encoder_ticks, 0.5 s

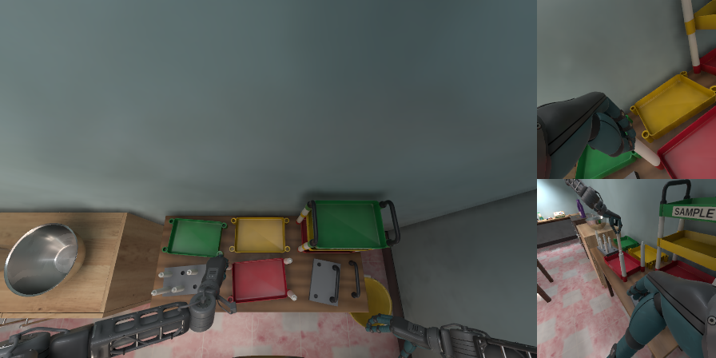R joints 0 79 -94 88 7 37 51, -22 -381 215, -50 36 -78, 69 71 -11, 96, tips 15 -12 123, 21 106 124, 4 106 125, -13 107 122. L joints -3 49 -78 110 -37 -61 100, 204 166 192, 2 -1 -100, -100 0 -2, 1, tips 14 -39 125, 24 -54 126, 6 -56 124, -10 -43 56. Torso joints 660. Base. Head 0 69. Camera 216 0 1078, 36 0 -93, 0 -100 0
2045,2947,979,3052,2128,2470,2624,96,15,-12,123,21,106,124,4,106,125,-13,107,122,2015,2602,1160,3302,1630,1351,3189,1,14,-39,125,24,-54,126,6,-56,124,-10,-43,56,660,0,0,2048,2049,2830

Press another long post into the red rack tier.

2045,2946,979,3050,2128,2471,2624,96,15,-12,123,21,106,124,4,106,125,-13,107,122,2015,2594,1161,3285,1625,1360,3195,0,14,-42,124,24,-52,125,6,-55,124,-10,-43,56,660,0,0,2048,2047,2830
